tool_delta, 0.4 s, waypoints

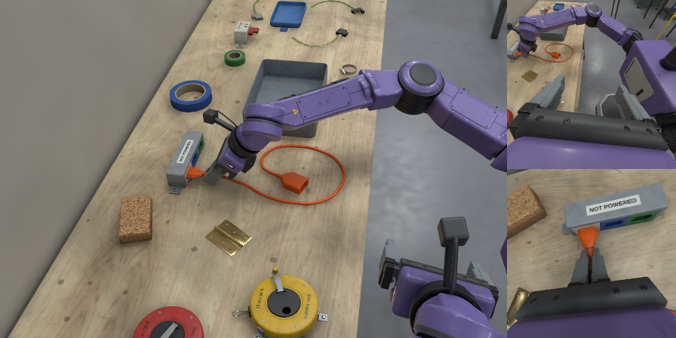R -138 808 843, -59 80 14, 23 0 97, 9. L 193 552 402, 19 51 84, 95 12 -28, 94. Camera 827, -4 68 73, 100 5 0

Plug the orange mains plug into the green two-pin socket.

R504500502500501500537 L500499500
